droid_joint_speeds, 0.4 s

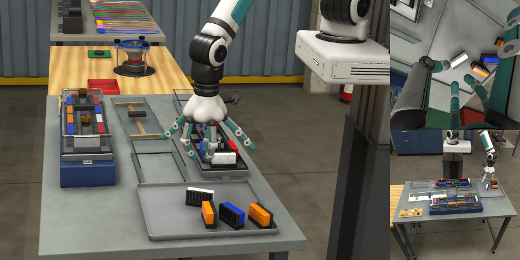R joints -40 46 93 0 41 -29, 497 372 988, -1 -1 -100, 36 93 -1, 39, tips 0 -28 146, 113 -37 129, 16 22 147, -16 22 146, -109 -35 133. Torso joints 836. Base. Camera 696 1819 1583, -11 -93 -35, -99 10 5

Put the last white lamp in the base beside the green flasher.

[-0.06, 0.34, -0.23, 0.00, -0.11, 0.00, 0.75, 0.000, 0.000, 0.000, 0.000, 0.000, 0.000, 0.000, 0.000, 0.000, 0.000, 0.000, 0.000, 0.000, 0.000, 0.000, 0.000, 0.000, 0.000, 0.000]
